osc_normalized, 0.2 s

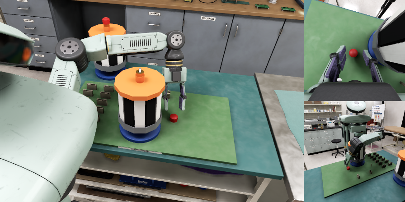R 637 -251 85, -44 -18 -88, -40 92 1, 48. Base. Camera -50 -342 693, 73 19 -65, 28 -96 3

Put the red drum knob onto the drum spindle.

[-0.015, -0.019, -0.047, -0.014, 0.033, 0.103, 0.19, 0.000, 0.000, 0.000]
